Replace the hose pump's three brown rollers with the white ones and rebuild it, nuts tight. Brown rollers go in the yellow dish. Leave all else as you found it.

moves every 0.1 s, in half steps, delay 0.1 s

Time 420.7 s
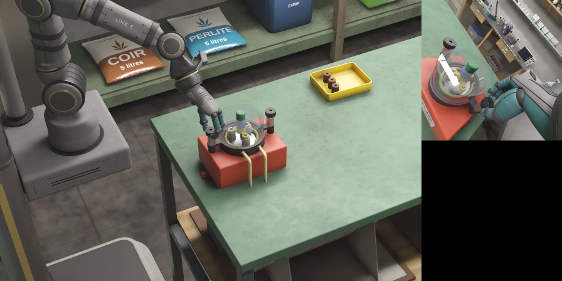C541 R491763560500600500559500419016t510525604i521553605m506554605e401691595

R500500500500548500500t507525489m498486493
R500500500500550500500
R500500500500550500500
R500498500500550500500
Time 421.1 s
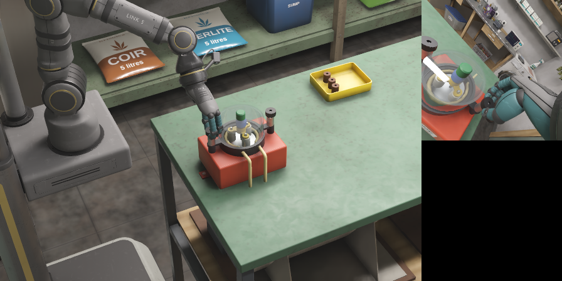C541 R491763560500600500531500405016t511524604i521553605m505553605e406691596

R500500500500548500500
R500500500500548500500
R500498500500548500500t508526490m500487494
R500498500498542501500
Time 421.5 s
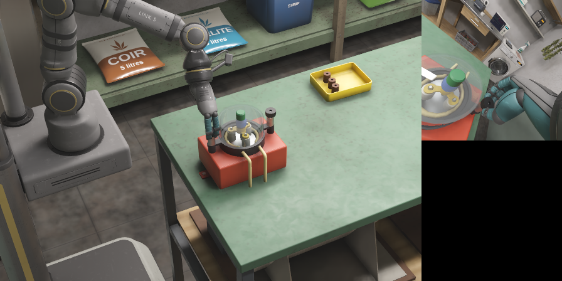C541 R491763560501600500509500400016t510525603i521553605m505553605e412692597

R500500500498532501500
R500500500500524500500
R500498500500520500500
R500500500501518502500t510526489i496486495
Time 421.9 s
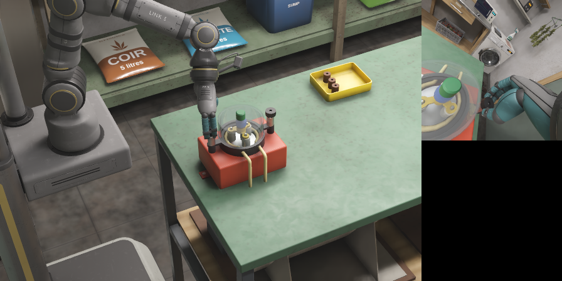C541 R491763560500600500490500401016t510524604i521552605m505553605e416693597

R500500500501518502500
R500500500500516500500
R500498500500516500500
R500500500500516500500
